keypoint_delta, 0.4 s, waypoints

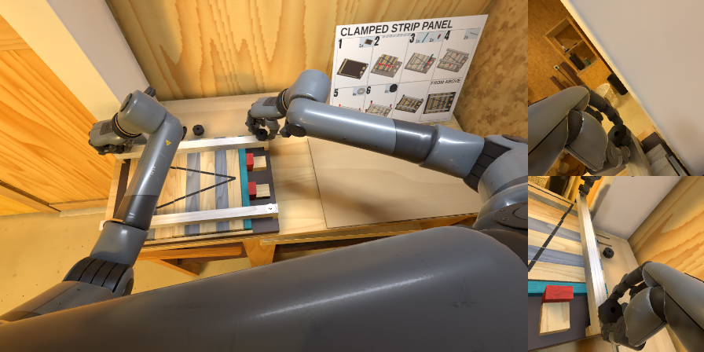R -3 583 432, -1 100 0, -85 -1 53, 17, tips 17 23 124, 26 71 125, 6 44 74, -13 40 66. L -401 582 382, -21 98 5, 98 20 4, 15, tips 16 -26 123, 26 -71 125, 6 -44 71, -13 -40 63. Base. Head -12 63. Camera 678, 0 89 45, 100 0 0

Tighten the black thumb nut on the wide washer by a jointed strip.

R501499495478500503521501500t501511498i499489498m500500495r500500495 L484499481502497519543503550t501493499i499510498m500500496r500500496 B500500500 E499499
